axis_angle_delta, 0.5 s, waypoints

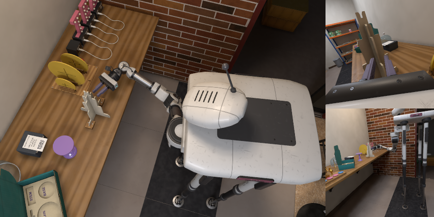R 724 -274 975, 58 81 -5, 81 -58 -3, 26. Base. Camera 339 424 2317, 0 -43 -90, -99 -9 5

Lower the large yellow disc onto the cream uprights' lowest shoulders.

position: 0.1 -1.8 0.4; rotation: -0.08 0.10 -0.99 21.5; gripper: 2.6
base: 0.0 0.0 0.0
